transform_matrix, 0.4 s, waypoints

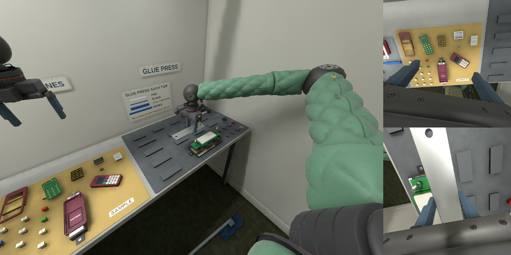R 690 -260 117, 0 0 -100, 95 31 0, 47. L 677 300 322, 0 0 -100, 0 -100 0, 110. Base. Camera 144 -33 551, 75 -31 -59, -38 -92 0
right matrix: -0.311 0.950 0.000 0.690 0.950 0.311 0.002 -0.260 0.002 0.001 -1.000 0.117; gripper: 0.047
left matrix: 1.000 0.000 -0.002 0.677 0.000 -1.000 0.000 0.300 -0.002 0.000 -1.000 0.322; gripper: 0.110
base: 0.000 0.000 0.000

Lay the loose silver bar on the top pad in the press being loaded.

right matrix: -0.303 0.953 0.001 0.655 0.953 0.303 0.003 -0.342 0.003 0.002 -1.000 0.127; gripper: 0.037
left matrix: 1.000 0.000 -0.001 0.676 0.000 -1.000 0.001 0.299 -0.001 -0.001 -1.000 0.322
